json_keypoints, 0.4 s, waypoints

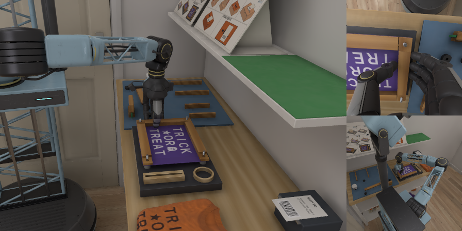R 315 543 72, -2 -1 -100, -99 15 2, 30, tips 0 -29 176, 30 25 178, 0 25 179, -30 24 178. Base. Camera 1329 225 621, -83 32 -45, 34 94 4
{"arm": {"points": [316.9, 544.3, 191.5, 339.3, 539.4, 71.1, 289.9, 547.1, 72.0], "thumb": [0.0, -28.8, 176.1], "index": [30.3, 25.0, 177.9], "middle": [0.0, 24.6, 178.9], "ring": [-30.3, 24.0, 177.8]}, "base": [0.0, 0.0, 0.000]}

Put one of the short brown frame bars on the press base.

{"arm": {"points": [317.1, 544.7, 194.2, 345.7, 538.8, 73.7, 283.7, 548.4, 74.8], "thumb": [0.0, -35.8, 175.1], "index": [30.3, 30.2, 177.8], "middle": [0.0, 30.6, 177.9], "ring": [-30.3, 31.0, 177.8]}, "base": [0.3, 0.0, 0.001]}
